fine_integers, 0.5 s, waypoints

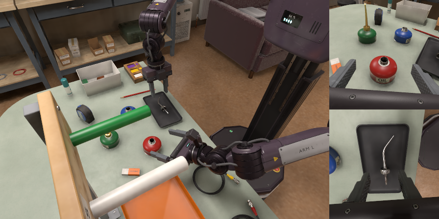R 501 -274 90, 2 18 -98, -99 11 0, 50. L 635 -60 80, 32 -87 -37, -94 -34 0, 100. Camera 870 261 668, -41 -55 -73, -81 59 1
50072,-27417,8997,-20038,22376,1775,5000,63499,-6018,7988,17826,-12485,12033,10000

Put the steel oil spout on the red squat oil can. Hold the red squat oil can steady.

50005,-27428,8560,-20057,22346,1766,5000,63487,-6124,7805,17868,-12492,12016,10000
